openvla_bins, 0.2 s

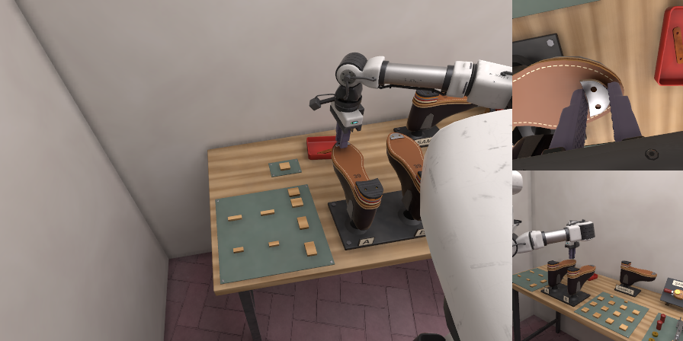R 250 -88 911, 9 69 72, -18 -70 69, 23. Base. Camera 814, -9 -69 -72

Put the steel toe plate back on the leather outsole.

132 126 132 129 132 132 0 128 128 128
